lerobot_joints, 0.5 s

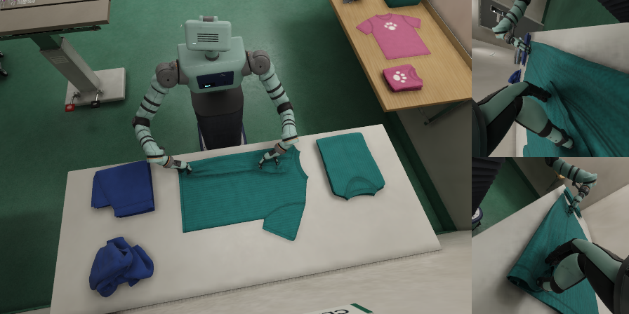R joints 34 48 -8 102 109 -97 -24, 513 -245 23, 17 0 -99, 18 98 3, 28, tips 12 19 104, 18 60 106, 3 60 105. L joints 38 33 -2 99 97 -103 -40, 562 211 29, 42 0 -91, 0 100 0, 80, tips 13 7 104, 18 -86 105, 3 -86 105. Torso joints 177. Base. Camera 930 -35 1147, -37 6 -93, 18 98 0
{"right_j1.pos": 34.4, "right_j2.pos": 47.7, "right_j3.pos": -8.2, "right_j4.pos": 102.2, "right_j5.pos": 108.5, "right_j6.pos": -97.3, "right_j7.pos": -24.3, "right_grip.pos": 35, "right_thumb_x.pos": 12.2, "right_thumb_y.pos": 18.9, "right_thumb_z.pos": 104.1, "right_index_x.pos": 17.5, "right_index_y.pos": 59.6, "right_index_z.pos": 105.5, "right_middle_x.pos": 3.4, "right_middle_y.pos": 60.0, "right_middle_z.pos": 105.5, "left_j1.pos": 38.4, "left_j2.pos": 32.6, "left_j3.pos": -2.0, "left_j4.pos": 98.8, "left_j5.pos": 96.9, "left_j6.pos": -103.4, "left_j7.pos": -40.4, "left_grip.pos": 99, "left_thumb_x.pos": 12.6, "left_thumb_y.pos": 6.7, "left_thumb_z.pos": 104.3, "left_index_x.pos": 17.9, "left_index_y.pos": -85.5, "left_index_z.pos": 105.5, "left_middle_x.pos": 3.2, "left_middle_y.pos": -85.6, "left_middle_z.pos": 105.2, "t1.pos": 177.1, "forward.pos": 0.0, "left.pos": 0.0, "turn_left.pos": 0.0}

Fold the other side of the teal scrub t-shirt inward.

{"right_j1.pos": 36.5, "right_j2.pos": 47.2, "right_j3.pos": -8.6, "right_j4.pos": 98.9, "right_j5.pos": 108.6, "right_j6.pos": -97.5, "right_j7.pos": -25.7, "right_grip.pos": 35, "right_thumb_x.pos": 12.4, "right_thumb_y.pos": 19.0, "right_thumb_z.pos": 104.6, "right_index_x.pos": 17.5, "right_index_y.pos": 59.8, "right_index_z.pos": 105.5, "right_middle_x.pos": 3.4, "right_middle_y.pos": 59.8, "right_middle_z.pos": 105.8, "left_j1.pos": 41.7, "left_j2.pos": 31.3, "left_j3.pos": -1.9, "left_j4.pos": 93.9, "left_j5.pos": 95.9, "left_j6.pos": -103.4, "left_j7.pos": -42.6, "left_grip.pos": 99, "left_thumb_x.pos": 12.7, "left_thumb_y.pos": 6.7, "left_thumb_z.pos": 104.3, "left_index_x.pos": 17.8, "left_index_y.pos": -85.5, "left_index_z.pos": 105.5, "left_middle_x.pos": 3.2, "left_middle_y.pos": -85.8, "left_middle_z.pos": 105.2, "t1.pos": 176.7, "forward.pos": 0.1, "left.pos": -0.1, "turn_left.pos": 0.0}
